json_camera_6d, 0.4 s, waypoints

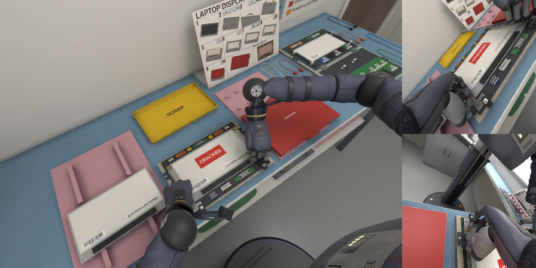R 195 72 712, 6 63 78, 9 77 -63, 2, tips 18 34 106, 19 57 109, 7 44 63, -10 42 56, -22 41 51. L -39 201 635, 4 53 85, 17 83 -53, 1, tips 17 -34 106, 19 -57 108, 6 -44 70, -10 -40 62, -22 -40 56. Base. Camera 634, -5 -58 -82
{"right": {"position": [0.195, 0.072, 0.712], "rotation": [0.994, -0.107, 0.015, 0.092, 0.772, -0.628], "gripper": 0.002, "thumb": [0.018, 0.034, 0.106], "index": [0.019, 0.057, 0.109], "middle": [0.007, 0.044, 0.063], "ring": [-0.010, 0.042, 0.056], "little": [-0.022, 0.041, 0.051]}, "left": {"position": [-0.039, 0.201, 0.635], "rotation": [0.985, -0.162, 0.056, 0.167, 0.832, -0.529], "gripper": 0.001, "thumb": [0.017, -0.034, 0.106], "index": [0.019, -0.057, 0.108], "middle": [0.006, -0.044, 0.070], "ring": [-0.010, -0.040, 0.062], "little": [-0.022, -0.040, 0.056]}, "base": [0.000, 0.000, 0.000]}

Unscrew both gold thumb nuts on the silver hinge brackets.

{"right": {"position": [0.196, 0.068, 0.713], "rotation": [0.801, 0.463, -0.380, -0.599, 0.637, -0.485], "gripper": 0.007, "thumb": [0.018, 0.032, 0.106], "index": [0.018, 0.062, 0.108], "middle": [0.007, 0.044, 0.066], "ring": [-0.010, 0.041, 0.059], "little": [-0.022, 0.040, 0.052]}, "left": {"position": [-0.037, 0.200, 0.634], "rotation": [0.840, 0.417, -0.346, -0.536, 0.735, -0.414], "gripper": 0.005, "thumb": [0.018, -0.032, 0.106], "index": [0.019, -0.061, 0.108], "middle": [0.006, -0.044, 0.070], "ring": [-0.010, -0.040, 0.062], "little": [-0.021, -0.040, 0.056]}, "base": [0.000, 0.000, -0.001]}
